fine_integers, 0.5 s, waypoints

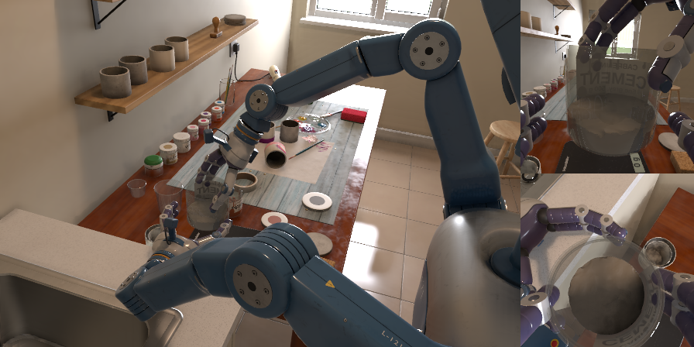R 623 -205 277, 42 30 -86, 60 -80 1, 84, tips 0 -53 146, 12 47 147, -12 49 147. L 630 -167 229, 0 -100 0, -100 0 0, 111, tips 0 65 145, 12 -64 147, -12 -64 147. Camera 293 522 832, 24 -81 -53, -95 -32 5
62317,-20527,27741,-27341,-9131,-7699,8370,0,-5273,14581,1151,4749,14654,-1151,4865,14652,63049,-16742,22937,12075,-12114,12113,11146,0,6470,14544,1151,-6386,14687,-1152,-6386,14687

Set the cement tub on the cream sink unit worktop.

62318,-14644,27878,-26833,-9902,-7636,6923,0,-2674,14381,1152,2589,14450,-1151,2621,14453,63027,-16745,22953,12070,-12113,12116,11185,0,6487,14601,1151,-6419,14679,-1152,-6419,14679
